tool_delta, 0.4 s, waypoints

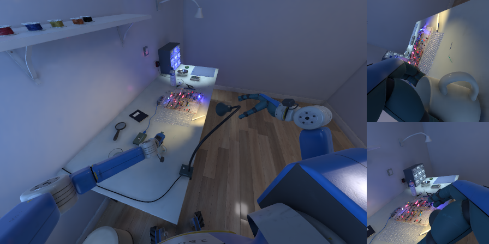R 255 334 428, -79 54 28, 25 -12 96, 96, tips 15 -12 123, 21 106 124, 4 106 125. L -165 658 465, -30 90 32, -43 17 -89, 72, tips 16 0 125, 22 -87 125, 4 -87 125. Base. Camera 742, 0 71 71, 100 0 0

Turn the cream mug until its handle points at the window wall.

R500500500500500500500 L501501498516507534485t499474499i499516499m499509499 B500500500
